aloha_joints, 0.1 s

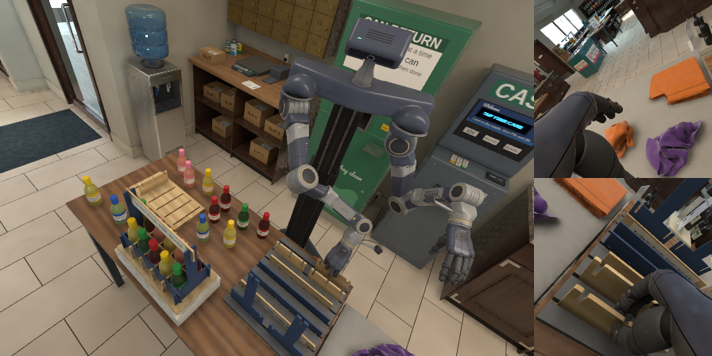R joints -33 60 -102 50 37 -79 121, 404 165 58, 0 0 -100, 95 -33 0, 1, tips 15 37 124, 23 54 125, 6 53 125, -10 40 65, -21 39 58. L joints 80 32 -37 118 46 -91 -14, 424 411 347, 24 1 -97, -97 -4 -24, 96, tips 15 12 123, 21 -106 124, 4 -106 125, -13 -107 122, -28 -104 102. Torso joints 786. Base. Camera 1028 -67 1013, -72 -14 -67, -33 93 15
[1.397, 0.550, -0.644, 2.054, 0.806, -1.588, -0.243, 1.00, 0.015, 0.012, 0.123, 0.021, -0.106, 0.124, 0.004, -0.106, 0.125, -0.013, -0.107, 0.122, -0.028, -0.104, 0.102, -0.576, 1.049, -1.780, 0.870, 0.652, -1.380, 2.118, 0.01, 0.015, 0.037, 0.124, 0.023, 0.054, 0.125, 0.006, 0.053, 0.125, -0.010, 0.040, 0.065, -0.021, 0.039, 0.058, 0.786, 0.000, 0.000, 0.000]

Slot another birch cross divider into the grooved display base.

[1.398, 0.550, -0.644, 2.055, 0.806, -1.588, -0.244, 1.00, 0.015, 0.012, 0.123, 0.021, -0.106, 0.124, 0.004, -0.106, 0.125, -0.013, -0.107, 0.122, -0.028, -0.104, 0.102, -0.542, 1.085, -1.763, 0.949, 0.655, -1.441, 2.111, 0.00, 0.016, 0.050, 0.119, 0.023, 0.049, 0.123, 0.006, 0.045, 0.121, -0.010, 0.040, 0.062, -0.020, 0.040, 0.056, 0.786, 0.000, 0.000, 0.000]
